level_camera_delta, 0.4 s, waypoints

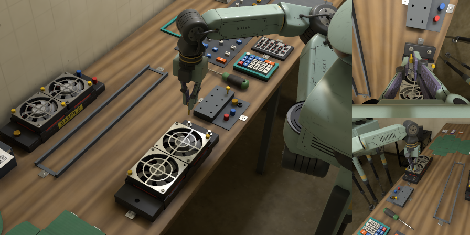R 43 888 1024, 0 100 1, 91 0 -42, 9. Base. Camera 1025, 0 68 73, 100 -1 0

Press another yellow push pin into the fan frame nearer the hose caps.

R406504391499486500491 B500500500
